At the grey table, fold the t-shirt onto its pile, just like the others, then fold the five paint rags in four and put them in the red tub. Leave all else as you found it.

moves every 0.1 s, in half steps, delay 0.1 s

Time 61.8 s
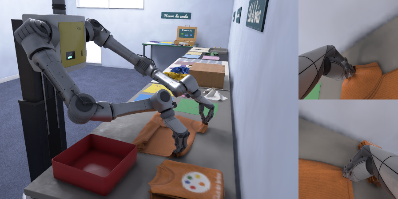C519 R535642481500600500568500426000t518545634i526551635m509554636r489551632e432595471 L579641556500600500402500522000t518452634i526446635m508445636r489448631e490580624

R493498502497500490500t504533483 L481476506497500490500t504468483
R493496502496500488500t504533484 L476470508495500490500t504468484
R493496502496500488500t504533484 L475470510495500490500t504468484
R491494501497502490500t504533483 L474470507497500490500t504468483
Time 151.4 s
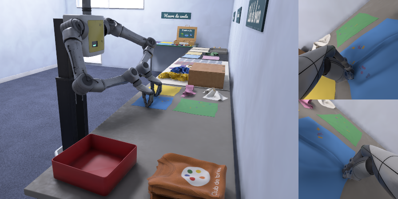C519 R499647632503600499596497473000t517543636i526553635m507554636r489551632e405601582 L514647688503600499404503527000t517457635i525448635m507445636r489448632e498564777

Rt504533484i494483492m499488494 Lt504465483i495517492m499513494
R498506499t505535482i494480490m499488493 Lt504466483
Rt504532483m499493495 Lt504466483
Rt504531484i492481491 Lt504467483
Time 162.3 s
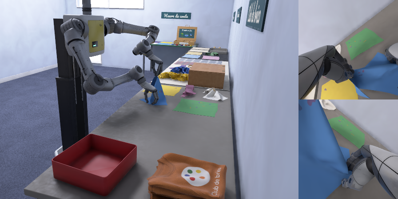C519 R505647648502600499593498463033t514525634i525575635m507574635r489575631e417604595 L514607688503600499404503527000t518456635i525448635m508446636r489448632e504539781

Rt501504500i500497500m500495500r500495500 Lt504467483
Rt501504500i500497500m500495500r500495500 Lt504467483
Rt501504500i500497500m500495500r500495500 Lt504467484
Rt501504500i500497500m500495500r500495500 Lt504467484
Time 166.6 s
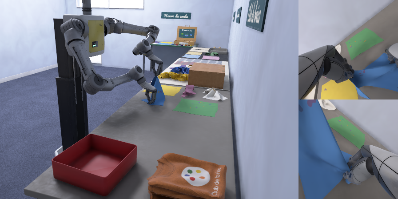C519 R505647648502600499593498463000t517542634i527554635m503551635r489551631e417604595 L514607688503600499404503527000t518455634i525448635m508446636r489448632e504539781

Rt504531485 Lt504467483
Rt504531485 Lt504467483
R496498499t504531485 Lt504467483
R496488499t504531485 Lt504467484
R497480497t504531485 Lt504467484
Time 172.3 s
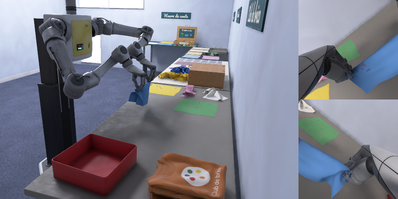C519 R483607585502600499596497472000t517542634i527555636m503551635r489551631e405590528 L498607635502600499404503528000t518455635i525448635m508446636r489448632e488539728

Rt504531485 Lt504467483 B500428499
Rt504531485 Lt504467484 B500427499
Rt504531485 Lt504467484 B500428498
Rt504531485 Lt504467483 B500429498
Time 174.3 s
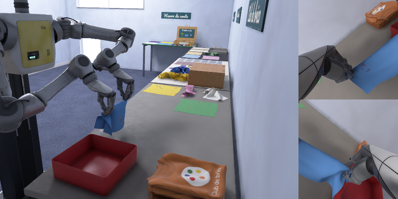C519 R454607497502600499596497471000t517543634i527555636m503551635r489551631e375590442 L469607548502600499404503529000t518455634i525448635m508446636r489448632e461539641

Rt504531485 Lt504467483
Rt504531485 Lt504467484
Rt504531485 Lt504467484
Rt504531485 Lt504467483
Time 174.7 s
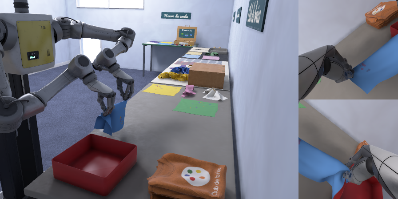C519 R454607497502600499596497471000t517543634i527555636m503551635r489551631e375590442 L469607548502600499404503529000t518455635i525448635m508446636r489448632e461539641

Rt504531485 Lt504467483
R502500501t504531485 L504500501t504467483
R529502502t504531485 L531500503t504467483
R560502506t504531485 L562502506t504467483
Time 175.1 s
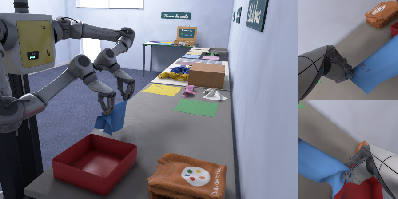C519 R456607497502600499596497471000t517543634i527555636m503551635r489551631e376590442 L472607548503600499404503530000t518455634i525448635m508446636r489448632e461538642

R574502507500502500500t504531485 L578502508500502500500t504467484
R576500508501502498500t504531485 L579502511t504467484e498480510
R574500509t504531485 L577500510499502497500t504467483e500480506
R573500506t504531485 L578498508t504467483e500482506
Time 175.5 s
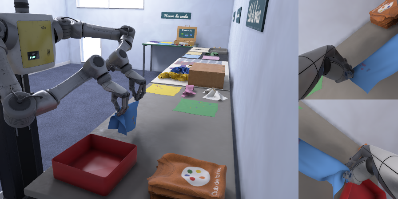C519 R473607499502600499595498470000t517543634i527555636m503551635r489551631e386586448 L489607550502600500405502531000t518455635i525448635m508446636r489448632e460535644

R573500506501502498500t504531485 L578498508t504467483e500486504
R574500507t504531485e549472529 L577500510t504467483e501490496
R574500507500502496500t504531485e546470530 L579500511499500497500t504467484e502492494
R571498505500502496500t504531485 L576500508499502497500t504467484
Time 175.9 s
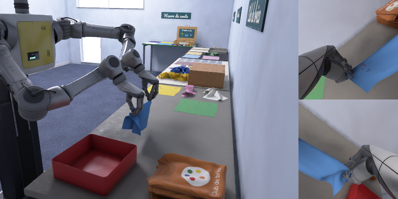C519 R489607501502600499595497469000t517543634i527555636m503551635r489551631e397581454 L506607551503600499405503531000t518455634i525448635m508446636r489448632e461532644

R552508498t504531485 L556508500t504467483
R537512493t504530485 L537510493t504467483
R528516489t504530485 L527514491t504467483
R526516488t504530485 L525516490t504467484
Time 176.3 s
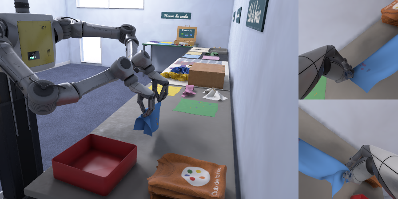C519 R498609500503600499595497468000t517543634i527555636m503551635r489551631e401579458 L515609551503600499405503532000t518455634i525448635m508446636r489448632e461533642

R526516488t504530485 L527516491t504467484
R523516490t504530485 L525516490t504467483
R508520495t504530485 L510518495499500497500t504467483
R494522500500500496500t504530485 L494522500t504467483
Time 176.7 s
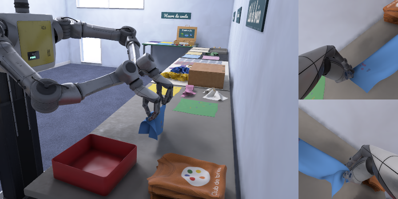C519 R504613498503600499595497468000t517543634i527555636m503551635r489551631e402579460 L521613549503600499405503532000t518455634i525448635m508446636r489448632e462537638

R486524503t504530485 L486522503500500496500t504467483e498514499
R484522503500500496500t504530485 L483524504500500496500t504467484e497514501
R484524503500500496500t504530485 L485524505500500496500t504467484e497516501
R486526503t504530485 L485526505499500497500t504467483
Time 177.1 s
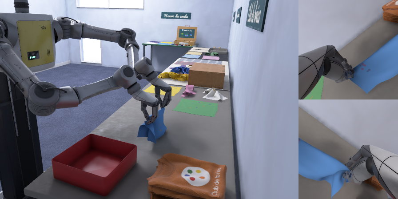C519 R501618499506600498595494468000t517543634i527555636m503551635r489551631e399582460 L518618550506600498406506532000t518455635i525448635m508446636r489448632e461540639

R481522506500500496500t504530485 L481522506498498495500t504467483
R474520507498500493500t504530485 L476518508498500493500t504467483
R472518506497500492500t504530485e482514491 L471518508498500493500t504467483
R472518506498500493500t504530485 L471518508498500493500t504467484
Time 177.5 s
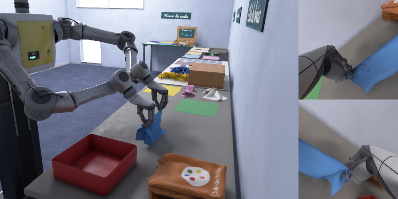C519 R497622501510599497594489468000t517543634i527555636m503551635r489551631e395587459 L514622551510599497406511532000t518455634i525448635m508446636r489448632e460545642

R472518506498500493500t504530485 L473520509498500495500t504467484
R471518508498500495500t504530485 L473518509496500494500t504467483
R473518509498500495500t504530485 L473518509498500493500t504467483
R471520508498500493500t504530485 L473518509498500493500t504467483
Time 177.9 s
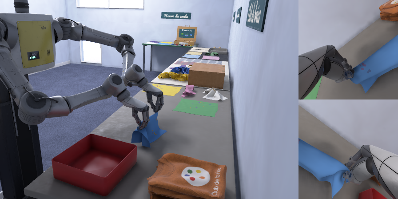C519 R492625502514599495594485468000t517543634i527555636m503551635r489551631e391590458 L509625553514599495406515531000t518455634i525448635m508446636r489448632e458549645

R469520508498500493500t504530485 L469520508498500493500t504467483e489520511
R467522509498500493500t504530485 L466522511498500493500t504467483e489518511
R466522511498500493500t504530485 L466522511497500492500t504467484e489520513
R466522511498500493500t504530485 L466524511497500492500t504467484
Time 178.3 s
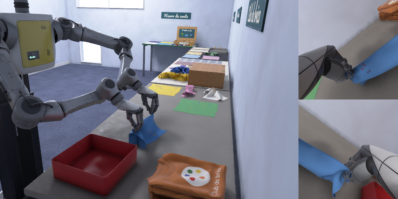C519 R485630504520598494593479469000t517543634i527555636m503551635r489551631e384596458 L503630555520598493407521531000t518455634i525448635m508446636r489448632e454555649

R467522509498500493500t504530485 L466524511498500493500t504467484
R467522509497500492500t504530485 L466522511498500493500t504467483
R464522510497500492500t504530485 L466522511498500493500t504467483i495518491
R466522511498500493500t504530485e477512498 L466522511498500493500t504467483
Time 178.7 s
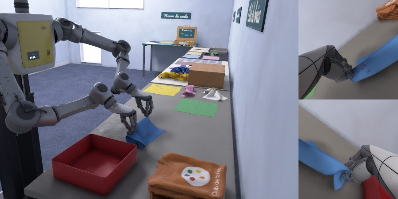C519 R480633506525596492591474469000t517543634i527555636m503551635r489551631e379600458 L497633557525597492408526531000t518455634i525448635m508446636r489448632e451559651

R467524509498500495500t504530485 L466522511498500493500t504467484
R467522509498500495500t504530485 L466522511498500493500t504467484
R466520511498500493500t504530485 L468520511498500495500t504467484e488516508
R467516509498500493500t504530485 L469518509496500494500t504467484e488514508
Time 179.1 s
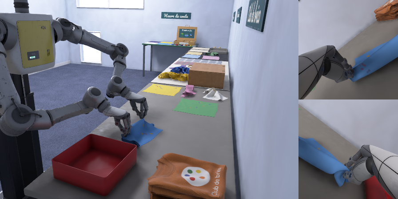C519 R473638509529595490590469470000t517543634i527555636m503551635r489551631e374603458 L490638559530595490410531530000t518455635i525448635m508446636r489448632e448565654

R467516509498500493500t504530485 L469516509497500492500t504467484
R466516511498500493500t504530485 L466516511498500493500t504467484
R466516511498500493500t504530485 L466516511498500493500t504467484
R467516509498500493500t504530485 L468516511498500493500t504467484
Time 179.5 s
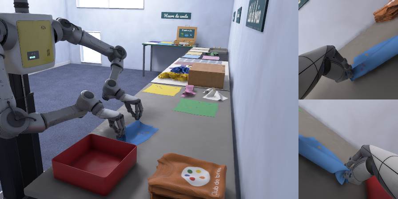C519 R465641511535593489588464470000t517543634i527555636m503551635r489551631e366607459 L483641562535593488412537530000t518455635i525448635m508447636r489448632e443571657

R469516509498500493500t504530485e482508497 L468518511498500493500t504467484
R469516509498500493500t504530485 L469516509498500493500t504468484e490514505
R474510507t504530485 L474510507t504468484
R479506505499500497500t504530485 L478506507t504468484
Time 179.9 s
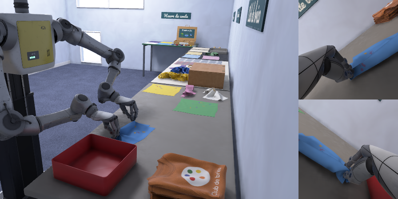C519 R460644513539591487586459471000t517543634i527555636m503551635r489551631e362609459 L477644564539591487414541529000t518455635i525448635m508447636r489448632e440574658

R481506504t504530485 L481506506t504468484
R481506506t504530485 L483504506499500497500t504468484
R481504506t504530485 L483504506t504468484
R481504504499500497500t504530485 L483504506t504468484
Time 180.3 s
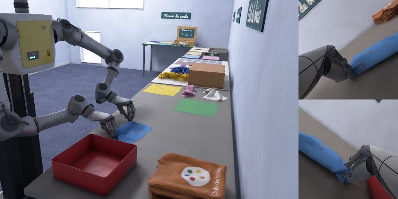C519 R456645514539591487586459471000t517543634i527555636m503551635r489551631e359611459 L473644565540591486414542529000t518455635i525448635m508447636r489448632e439575659

R487504501t504530485 L488504504t504468484
Rt504530485 Lt504468484
Rt504530485 Lt504468484
Rt504530485 Lt504468484
R498500499t503530486i494483492m502491495r500501500 Lt504468484i495518491m498511494
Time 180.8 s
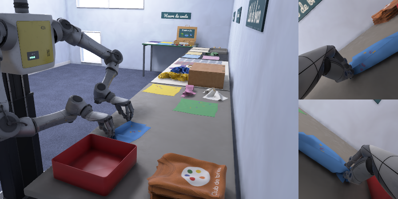C519 R455645515540591486586458471000t517543634i527555636m503551635r489551631e357611460 L472645566540591486414542529000t518455635i525448635m508447636r489448632e437576660

R496498499t501518492i496492496m503499498r500504500 L498500499t502481490i498508496m498502497r500493501
Rt498495499i500511500m502515501r500524503 L496498500t498505499i501489501m499485501r500482501
R496498499t496478501i501522499m502527500r500531502 Lt496523501i500478501m499474501r500471502
R494498498t496474501i499522499m500525500r500521500 L496498500t496524502i500478501r500481499
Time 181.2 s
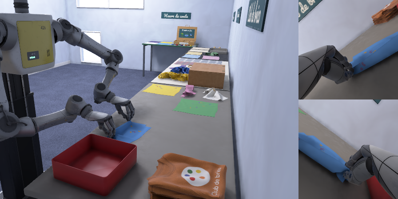C519 R454644514540591486586458471013t516537633i525566636m506567636r489572634e357611459 L471644566540591486414542529009t517460634i526437636m507434636r489430633e437576660

Rt497482501i499516500m500514500r500507498 L496498500t497519500i499484499m499487499r500492498
R494500498t499494500i500506500m500505500r500503498 L496498500i499491499m499493499r500496498
R496498499 L496498500
R496498499 L497498501i500498500m500498500
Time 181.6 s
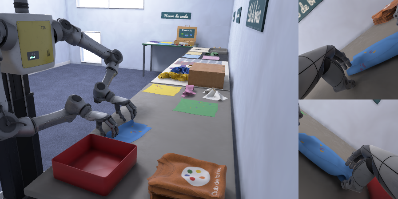C519 R454644514540591486586458471045t514520634i525582635m506581635r489581631e357611459 L471644566540591486414542529043t514479634i525419635m506420635r489419631e437576661

R496498499i500499500 L497498501
R494498498500498500500 L496498500
R493492497501496503500 L492494503501504503500
R488488498502492507500 L492488505502508505500e511470511
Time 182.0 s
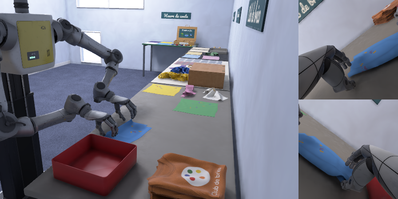C519 R453643514540591487587458472045t514520634i525581635m506581635r489582631e356611458 L470643567539591486414541530044t514479634i525419635m506419635r489418631e437575662

R488486498503490508500 L491484507503508508500
R488486498503490508500 L493486508503508508500
R488486498502492507500 L493486508503510508500
R488486498502492507500 L493486508503510508500
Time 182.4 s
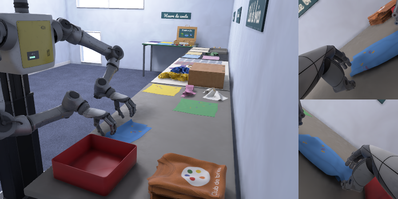C519 R450640514535593491591464478045t514520634i525581635m506581635r489582631e356608454 L469640568533593486414536537044t514479634i525419635m506419635r489418631e439568665

R489488496501490509500e509482476 L491486507503510508500
R489486496503490510500e513478473 L493484506503510508500
R495476492502484511500 L502476507505516508500
R499466485501478513500 L507468509508522512500
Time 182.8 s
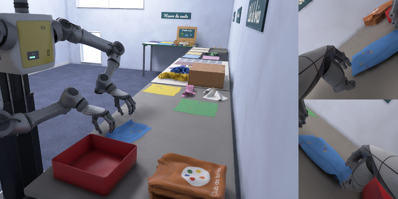C519 R448637513530595495594470483045t514520634i525581635m506581635r489582631e357606450 L468637570527595486415530544044t514479634i525419635m506419635r489418631e439563668

R501462481501474515500 L511462511508526512500
R500462478501474515500 L511460511508526512500
R501462481501474515500 L511460511510526512500
R501462481501474515500 L511462511510524512500e514414508
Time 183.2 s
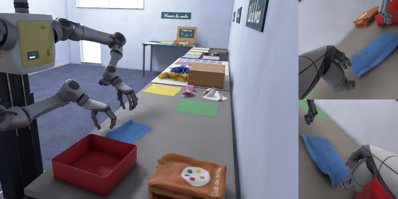C519 R449628509518598500598482504045t514520634i525581635m506581635r489582631e362593437 L470628573515598490424518563044t514479634i525419635m507419635r489418631e442545673

R501462481501476515500 L511462511508524512500
R500464483501478515500 L509464510508524512500
R500476489501486509500e521448472 L504476506505516508500
R500492496501494503500
